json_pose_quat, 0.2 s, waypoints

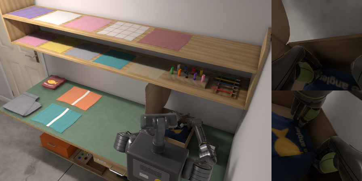R 668 -16 48, 17 -2 -99, 81 58 13, 1, tips 17 42 123, 21 58 126, 4 58 125, -13 52 122, -28 54 109. L 682 115 50, 18 -2 -98, -78 -61 -13, 0, tips 15 -39 124, 21 -53 126, 4 -53 126, -13 -47 122, -28 -49 109. Base. Camera -731 -258 1384, 72 37 -58, 46 -89 0
{"right": {"position": [0.668, -0.016, 0.048], "rotation": [0.077, 0.459, 0.884, 0.032], "gripper": 0.001, "thumb": [0.017, 0.042, 0.123], "index": [0.021, 0.058, 0.126], "middle": [0.004, 0.058, 0.125], "ring": [-0.013, 0.052, 0.122], "little": [-0.028, 0.054, 0.109]}, "left": {"position": [0.682, 0.115, 0.050], "rotation": [0.030, -0.894, 0.439, -0.086], "gripper": 0.000, "thumb": [0.015, -0.039, 0.124], "index": [0.021, -0.053, 0.126], "middle": [0.004, -0.053, 0.126], "ring": [-0.013, -0.047, 0.122], "little": [-0.028, -0.049, 0.109]}, "base": [0.000, 0.000, 0.000]}

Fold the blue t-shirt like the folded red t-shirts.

{"right": {"position": [0.673, -0.016, 0.045], "rotation": [0.077, 0.461, 0.883, 0.029], "gripper": 0.000, "thumb": [0.017, 0.054, 0.118], "index": [0.021, 0.049, 0.122], "middle": [0.004, 0.055, 0.124], "little": [-0.028, 0.055, 0.109]}, "left": {"position": [0.687, 0.114, 0.050], "rotation": [0.031, -0.894, 0.439, -0.084], "thumb": [0.017, -0.054, 0.118], "index": [0.020, -0.044, 0.122], "middle": [0.005, -0.047, 0.123], "ring": [-0.013, -0.048, 0.122], "little": [-0.028, -0.050, 0.109]}, "base": [0.001, 0.000, -0.001]}
